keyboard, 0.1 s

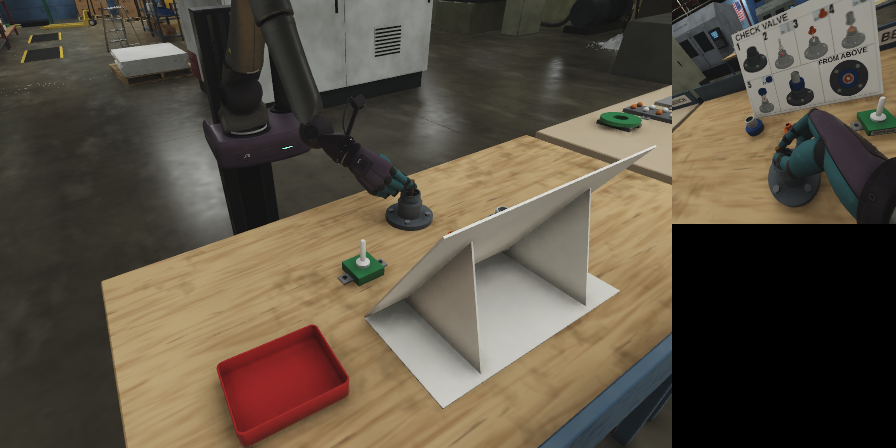R 148 420 772, 78 58 24, 29 0 -96, 0, tips 15 37 123, 16 57 125, 7 44 64, -10 41 57, -22 41 52. Base. Camera 1374, -2 56 83, 100 4 0

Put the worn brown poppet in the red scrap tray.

> r11 ring 0 1 -1
